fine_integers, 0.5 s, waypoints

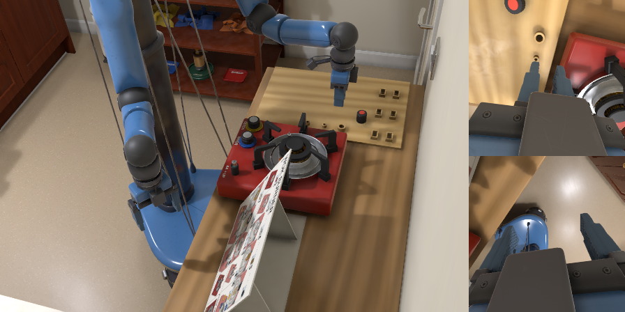R 403 -487 146, 4 -3 -100, -34 -94 2, 94. L 572 143 152, 0 0 -100, 36 -93 0, 24. Base. Camera 1166 -1031 1259, -46 52 -71, 80 60 -8
40297,-48702,14574,30674,-5357,685,9400,57178,14304,15179,30867,5724,-40,2356,0,0,0

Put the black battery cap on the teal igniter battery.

40247,-48686,14597,30670,-5357,685,9400,60794,23630,8368,29569,10659,16,2356,12,-10,-2
